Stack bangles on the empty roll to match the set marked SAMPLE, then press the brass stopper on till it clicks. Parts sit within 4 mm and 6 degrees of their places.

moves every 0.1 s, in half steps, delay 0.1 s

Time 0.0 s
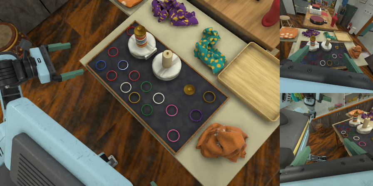C572 R480663221443539572579503561110e526714156 L429654331578546541548497412110e339684334

hold
B502502500
B508509500
B515517500
B521524500
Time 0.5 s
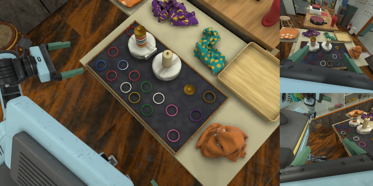C572 R481663225443539573579503561110e526714161 L429653335578546542548497413110e340684339

B524528500
B526530501
B525529501
B522525500
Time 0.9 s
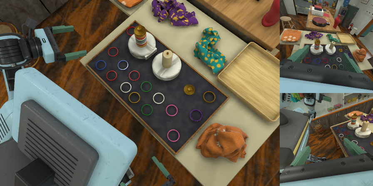C572 R482663241443539572579503561110e527714174 L430654351578546542548497413110e340684351

B517519500
B510512500
hold
hold
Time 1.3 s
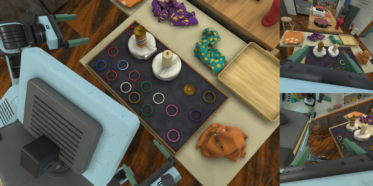C572 R483664251443540572579503561110e528714186 L431654362578547541548496413110e341684363

hold
hold
hold
hold
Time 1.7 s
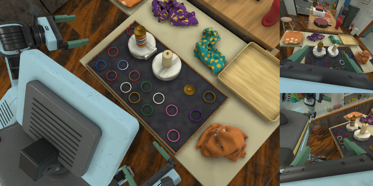C572 R483663250443539572579503561110e528714185 L431654360578547541548497413110e341684363

hold
hold
Le507504503
Le516510507
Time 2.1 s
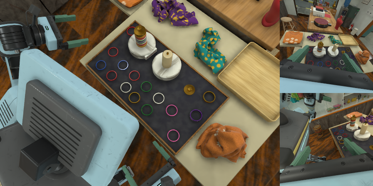C572 R483663250443539572579503561110e528714185 L431654360578547542548497413110e341684363

Le522516510
Le528516511
Le528516511
L502502500500500500462e532516510
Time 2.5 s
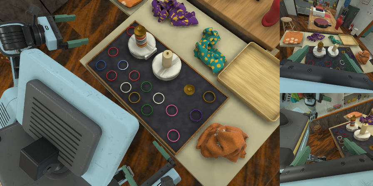C572 R483663250443539572579503561110e528714185 L431654360578546541548496413110e346687365

L510504498e524508508
L520510496500502502500
L537520493
L553526492500502502500
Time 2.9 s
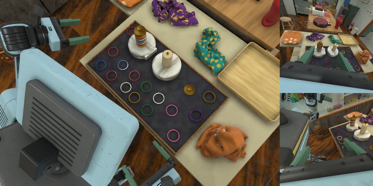C572 R483663250443539572579503561110e528714185 L434656360578547541548497412072e351689366

L561528491498504502500e490458502
L563532488498506502500
L563532488498506502500
L568536485499506504500
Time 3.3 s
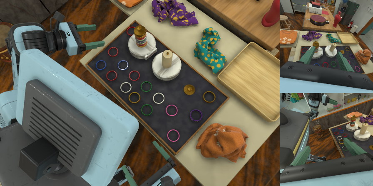C572 R483663250443539572579503561110e528714185 L447663357578549538545498411072e351682367

L578544479499508506500
L586552472499510506500
L586554470501510506500
L584556470499510506500
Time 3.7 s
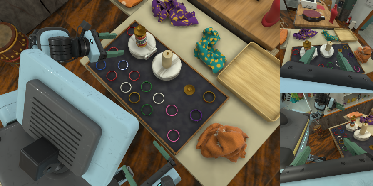C572 R483663250443539572579503561110e528714185 L465673352578553533539499408072e371689371

L582556469499510506500
L582556469499510508500
L582556469499510508500
L584558468498512509500
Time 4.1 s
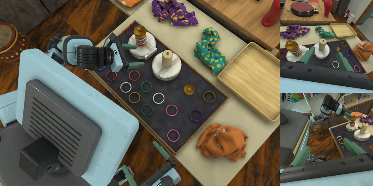C572 R483663250443539572579503561110e528714185 L483686345577558527532500405072e389697369

L584558470498512509500
L582556471499512506500
L580556469499512506500
L582556469498512509500
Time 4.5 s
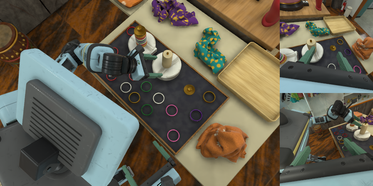C572 R483663250443539572579503561110e528714185 L502699338576563519523501403072e404703364

L584556470498512509500
L584556472499510508500
L582556473499510506500
L582554473497512507500
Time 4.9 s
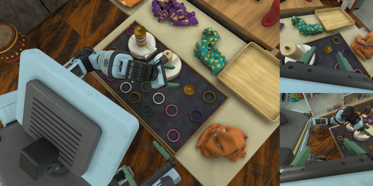C572 R483663250443539572579503561110e528714185 L520711331572568512515502401072e417707357

L583554474497510507500
L585552476499508506500
L585554476499508504500
L585552478497508505500
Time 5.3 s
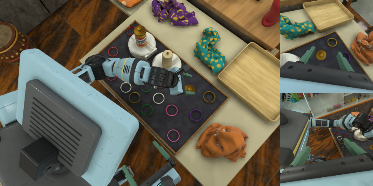C572 R483663250443539572579503561110e528714185 L541726324569573505506501400072e434707344

L584548480499506504500
L578542483498506502500
L565536490
L550524495
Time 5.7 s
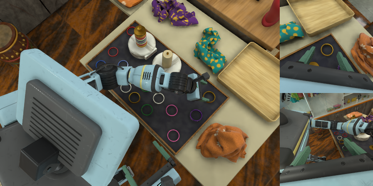C572 R483663250443539572579503561110e528714185 L558736320567575501502500400072e446704331

L534516498
L519508503
L507502503
L502500502
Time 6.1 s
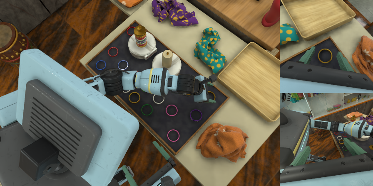C572 R483663250443539572579503561110e528714185 L563738319567574501502500400072e450701326

hold
hold
hold
L498512498
L497522496
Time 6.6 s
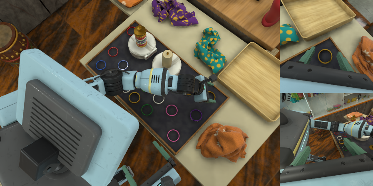C572 R483663250443539572579503561110e528714185 L563739319567574501502500400072e450702326

L499528496
L502526498
L500526500
L500524502
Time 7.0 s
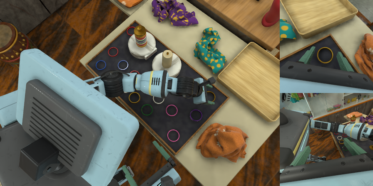C572 R483663250443539572579503561110e528714185 L563744319567574501502500400072e450704325

L500522500
L500518500
L500512500
L500508500
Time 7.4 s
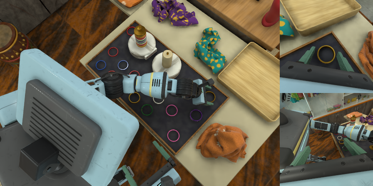C572 R483663250443539572579503561110e528714185 L563749319567574501502500400072e450705324

hold
hold
L500500500500500500478
hold
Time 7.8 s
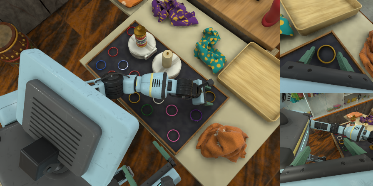C572 R483663250443539572579503561110e528714185 L563749319567574501502500400065e449706323

hold
hold
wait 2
L500488500
L498474500
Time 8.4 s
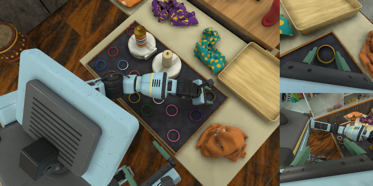C572 R483663250443539572579503561110e528714185 L563749319567574501502500400059e449705324

L489460508
L477452520500498500500
L464442535500494500500
L452434546500490500500
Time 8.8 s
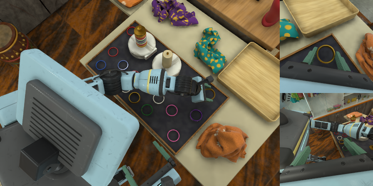C572 R483663250443539572579503561110e528714185 L559740322567574502503500400059e446704332

L442432551500488500500
L439434554498486502500
L439438556498484502500
L437440556500482500500
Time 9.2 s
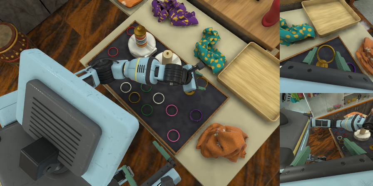C572 R483663250443539572579503561110e528714185 L547725334566574509514500401059e436702344

L433444557500482500500
L431446557500482500500
L429450558500484500500
L427454558498486500500
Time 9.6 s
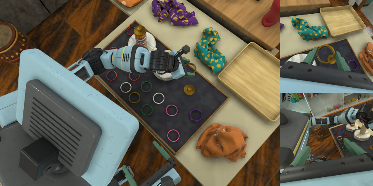C572 R483663250443539572579503561110e528714185 L532712346565574518527500404059e426700354

L427462558498486502500
L431472554500490502500
L443482543500494500500
L457496532
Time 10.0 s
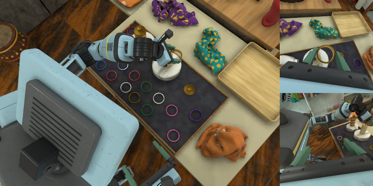C572 R483663250443539572579503561110e528714185 L517704359563574524535500406059e414698362

L477508519
L491514508
hold
L500504500
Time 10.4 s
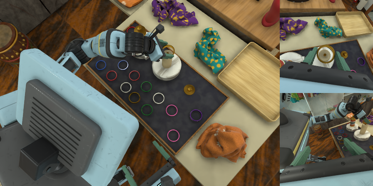C572 R483663250443539572579503561110e528714185 L512706362563574524535500406059e411699363

hold
hold
hold
L500512500
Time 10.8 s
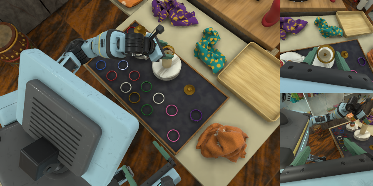C572 R483663250443539572579503561110e528714185 L512706362563574524535500407059e410699363

L500526500
L500534502
L500538502
L500542500
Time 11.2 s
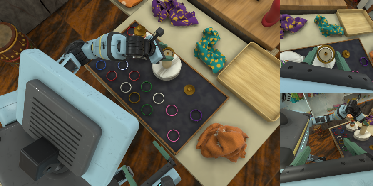C572 R483663250443539572579503561110e528714185 L512712362563574524535500407059e409702363

L500542500
L500542500
L500542500
L500542500
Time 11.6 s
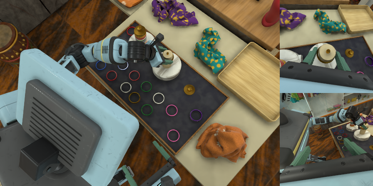C572 R483663250443539572579503561110e528714185 L512723362563574524535500406059e406707361

L500542500
L500540500
L500542500
L500542500
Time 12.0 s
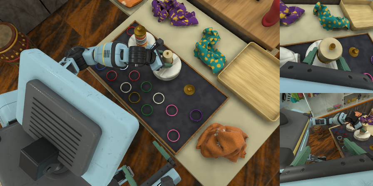C572 R483663250443539572579503561110e528714185 L512732362563574524535500406059e404711360

L500540500
L500524500
L500512500
hold
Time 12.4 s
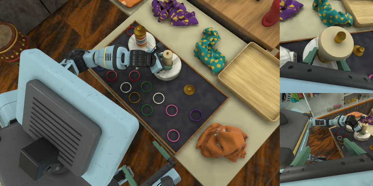C572 R483663250443539572579503561110e528714185 L512738362563574524535500406059e403714359

hold
L500502502500500500513
hold
hold
hold
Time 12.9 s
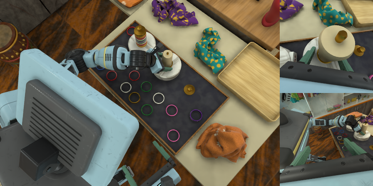C572 R483663250443539572579503561110e528714185 L512738362563574524535500406072e403714359

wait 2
L493492497
L484484493
L467484488
L448488485500498502500
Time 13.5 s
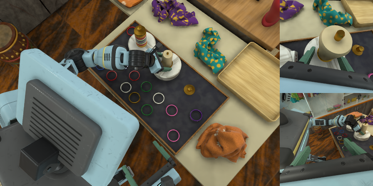C572 R483663250443539572579503561110e528714185 L510736362563574524535500407072e402713360

L428496483498496502500
L415506479497494505500
L408512476497492507500
L409514478497490507500e428492509
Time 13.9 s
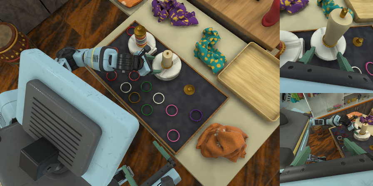C572 R483663250443539572579503561110e528714185 L493735357560576525539500408072e386714363

L413518480497490505500e430488507
L419520482497492505500
L436520485499496504500
L453520488498498502500
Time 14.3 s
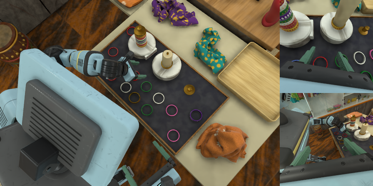C572 R483663250443539572579503561110e528714185 L474739353556578528545500411072e372711363

L475518495
L492516499
L500510500500500502500
hold
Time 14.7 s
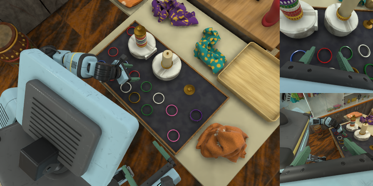C572 R483663250443539572579503561110e528714185 L469743352555579528545500411072e368711363

hold
hold
hold
L498512498
L496524499
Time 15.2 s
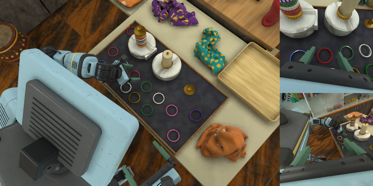C572 R483663250443539572579503561110e528714185 L469744352555579528545500411072e368712363

L496526499
L498524500
L500518500
L500512500
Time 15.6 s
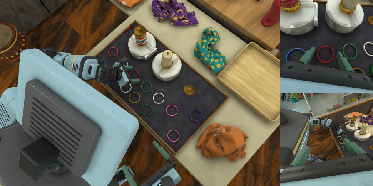C572 R483663250443539572579503561110e528714185 L469749351555579528545500411072e367713362

hold
hold
L500500500500500500478
hold
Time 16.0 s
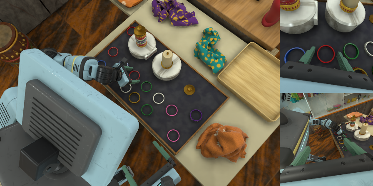C572 R483663250443539572579503561110e528714185 L469749351555579528545500411069e367714361

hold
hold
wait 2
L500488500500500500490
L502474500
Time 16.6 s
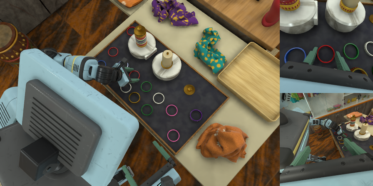C572 R483663250443539572579503561110e528714185 L469749351555579528545500411057e367713362

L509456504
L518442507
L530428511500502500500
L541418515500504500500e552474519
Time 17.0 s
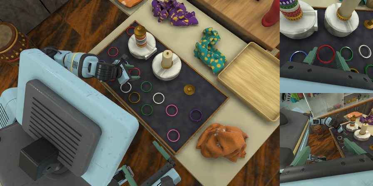C572 R483663250443539572579503561110e528714185 L471740352555579528545500411058e370712363

L548418516500506500500
L554420516500506500500
L560424517500506500500
L564428517500506500500
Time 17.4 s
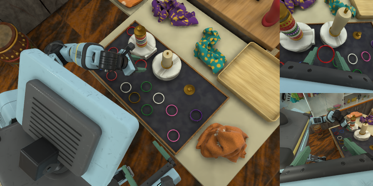C572 R483663250443539572579503561110e528714185 L483720356556579525541500409057e388705367

L570434517502506498500
L576446516502506498500
L578458516500504500500
L574472515500502500500
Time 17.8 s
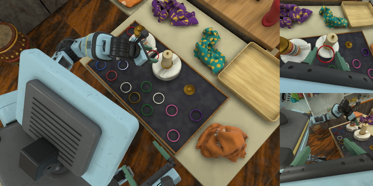C572 R483663250443539572579503561110e528714185 L499707360557579523537500407057e405699365

L561490511
L546504508
L525512505
L509514502
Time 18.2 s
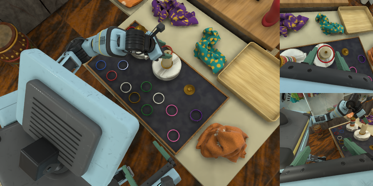C572 R483663250443539572579503561110e528714185 L512706362557579522536500407057e413697363

L500512500
L498504500500502500500
hold
hold
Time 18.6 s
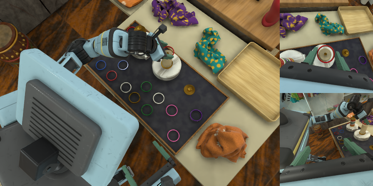C572 R483663250443539572579503561110e528714185 L512707362557579522536500407057e413698363

hold
L500508500
L500518500
L500530500
L500536500
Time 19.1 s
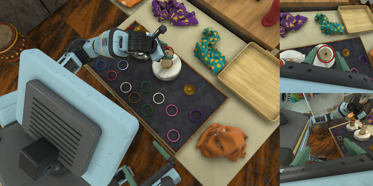C572 R483663250443539572579503561110e528714185 L512709362558579522535500407057e412699362

L500536500
L500536500
L500538500
L500536500
